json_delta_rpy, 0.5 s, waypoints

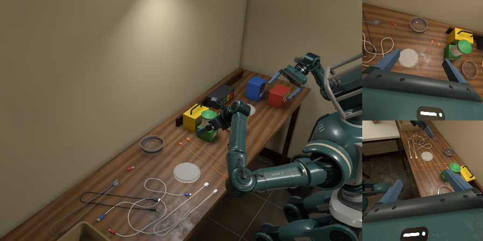R 381 -120 358, 29 79 -54, 95 -16 28, 110. L 531 246 282, 70 0 -71, 1 -100 0, 110. Base. Camera -80 1157 1087, 52 -62 -58, -77 -64 0

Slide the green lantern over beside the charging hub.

{"right": {"position": {"x": 0.1, "y": 0.2, "z": 0.1}}, "left": {"position": {"x": 0.1, "y": 0.2, "z": -0.1}}, "base": {"forward": 51.7, "left": -81.0, "turn_left": 5.3}}
